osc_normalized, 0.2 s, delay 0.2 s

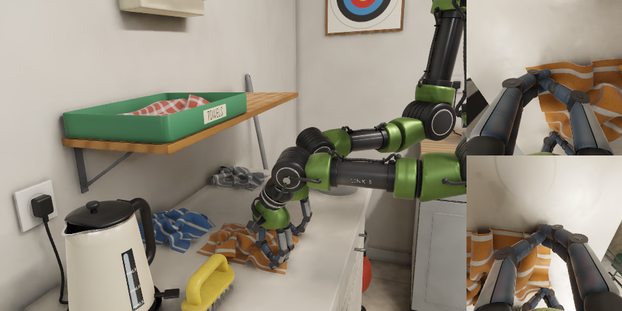R 416 63 18, -11 -1 -99, -99 -12 11, 0, tips 0 -7 143, 12 2 146, -12 1 145. L 413 229 15, -10 2 -99, 96 -25 -10, 0, tips 0 0 142, 12 2 144, -12 2 144. Base. Camera 136 955 482, 44 -86 -26, -89 -44 -5

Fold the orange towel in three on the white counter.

[-0.013, -0.003, 0.001, 0.000, 0.000, 0.000, 1.00, 0.000, 0.000, 0.000, 0.000, 0.000, 0.000, 0.000, 0.000, 0.000, -0.005, 0.004, 0.000, 0.000, 0.000, 0.000, 1.00, 0.000, 0.000, 0.000, 0.000, 0.000, 0.000, 0.000, 0.000, 0.000, 0.000, 0.000, 0.000]
